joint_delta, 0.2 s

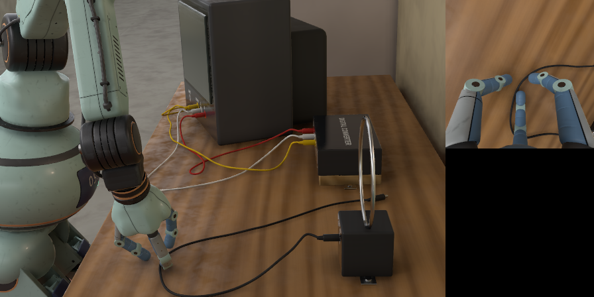R joints 59 45 101 33 49 -84, 263 -352 17, 13 35 -93, 99 -5 12, 31, tips 0 -23 145, 23 13 147, -17 12 144. Torso joints 252. Base. Camera 480 -1316 569, -9 93 -35, 100 8 -6

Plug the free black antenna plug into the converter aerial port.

R500503499499499500534t500479501i509505500m479509502
